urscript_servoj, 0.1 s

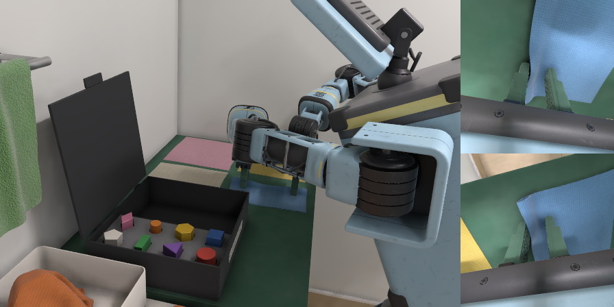R joints 122 45 -114 130 -103 72 -111, 369 -179 19, 1 0 -100, -31 95 0, 23. L joints 112 -16 -101 50 92 -80 85, 524 -128 17, -1 1 -100, -31 95 1, 23. Torso joints 393. Base. Camera -6 925 629, 45 -80 -40, -86 -51 6
servoj([2.1240, 0.7847, -1.9932, 2.2727, -1.7893, 1.2527, -1.9383]) # right
rq_move(202) # right
servoj([1.9509, -0.2756, -1.7693, 0.8743, 1.5994, -1.3882, 1.4764]) # left
rq_move(202) # left
set_torso([0.393])
set_base([0.000, 0.000, 0.0000])

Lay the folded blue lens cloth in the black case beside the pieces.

servoj([2.1311, 0.7994, -1.9912, 2.2693, -1.7777, 1.2554, -1.9595]) # right
rq_move(171) # right
servoj([1.9538, -0.2945, -1.7662, 0.8453, 1.5981, -1.3921, 1.4666]) # left
rq_move(172) # left
set_torso([0.394])
set_base([0.000, 0.000, -0.0001])
